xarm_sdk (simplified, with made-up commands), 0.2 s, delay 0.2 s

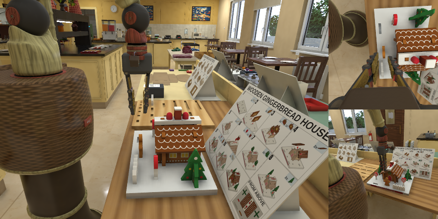R 425 -59 198, 0 0 -100, 98 20 0, 27. Base. Camera 594 -718 445, -12 93 -35, 99 13 1
arm.set_servo_cartesian([424.5, -58.9, 198.2, 179.9, 0.3, 101.3])
arm.set_gripper_position(174)
base.move(0.0, 0.0, 0.0)

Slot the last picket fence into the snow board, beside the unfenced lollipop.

arm.set_servo_cartesian([413.3, 45.1, 191.4, 179.8, -0.2, 100.8])
base.move(0.0, 0.1, 0.0)
